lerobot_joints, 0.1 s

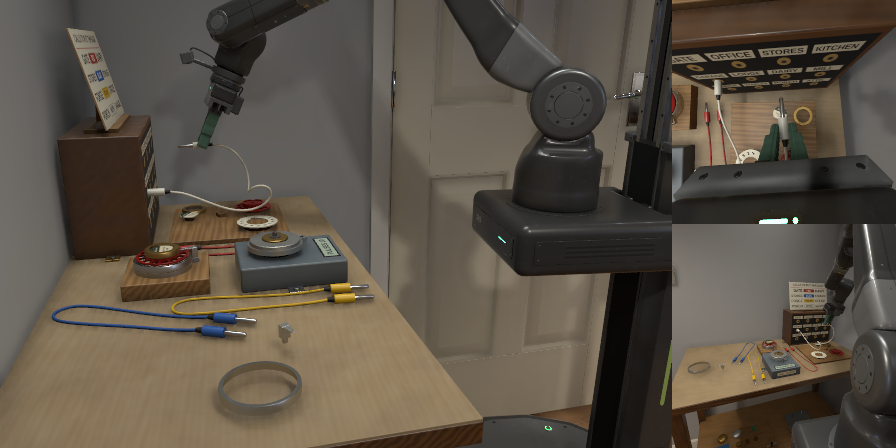R joints 19 51 62 17 47 -38, 709 -234 171, 41 9 -91, 19 -98 -1, 13. Torso joints 484. Base. Camera 529 975 363, -7 -95 -30, -100 8 -1
{"j1.pos": 18.6, "j2.pos": 50.6, "j3.pos": 61.8, "j4.pos": 16.7, "j5.pos": 47.3, "j6.pos": -38.3, "grip.pos": 12, "t1.pos": 484.2, "forward.pos": 0.0, "left.pos": 0.0, "turn_left.pos": 0.0}

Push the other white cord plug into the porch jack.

{"j1.pos": 18.6, "j2.pos": 55.1, "j3.pos": 62.4, "j4.pos": 17.7, "j5.pos": 41.6, "j6.pos": -39.4, "grip.pos": 0, "t1.pos": 484.2, "forward.pos": 0.0, "left.pos": 0.0, "turn_left.pos": 0.0}
